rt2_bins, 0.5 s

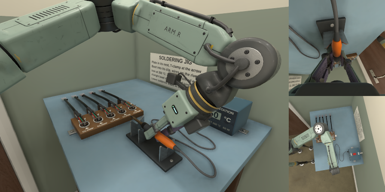R 554 -130 55, -13 63 -77, -97 8 23, 17. Base. Camera 325 -343 283, 62 68 -38, 74 -68 0

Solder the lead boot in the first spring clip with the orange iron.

0 116 144 186 85 128 130 255 128 128 128
